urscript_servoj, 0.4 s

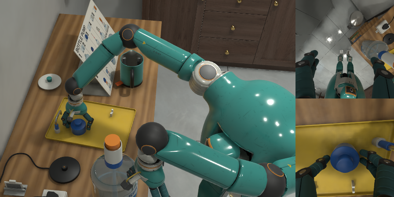R joints 86 93 -119 80 117 -49 41, 377 -594 33, 1 0 -100, 65 -76 1, 73, tips 0 -46 145, 12 45 147, -12 45 147. L joints 124 31 -74 50 -70 111 -39, 506 32 443, 0 0 -100, 0 -100 0, 126, tips 0 75 145, 12 -74 147, -12 -74 147. Torso joints 483. Base. Camera 872 440 1364, -45 -53 -72, -79 62 4
servoj([1.5031, 1.6157, -2.0764, 1.3991, 2.0451, -0.8633, 0.7151]) # right
rq_move(107) # right
set_thumb([0.000, -0.046, 0.145]) # right
set_index([0.012, 0.045, 0.147]) # right
set_middle([-0.012, 0.045, 0.147]) # right
servoj([2.1715, 0.5472, -1.2892, 0.8802, -1.2131, 1.9303, -0.6864]) # left
rq_move(0) # left
set_thumb([0.000, 0.075, 0.145]) # left
set_index([0.012, -0.074, 0.147]) # left
set_middle([-0.012, -0.074, 0.147]) # left
set_torso([0.483])
set_base([0.000, 0.000, 0.0000])

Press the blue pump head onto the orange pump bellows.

servoj([1.5106, 1.6206, -2.0805, 1.4112, 2.0270, -0.8585, 0.7405]) # right
rq_move(128) # right
set_thumb([0.000, -0.041, 0.145]) # right
set_index([0.012, 0.040, 0.147]) # right
set_middle([-0.012, 0.040, 0.147]) # right
set_base([0.000, 0.000, -0.0002])
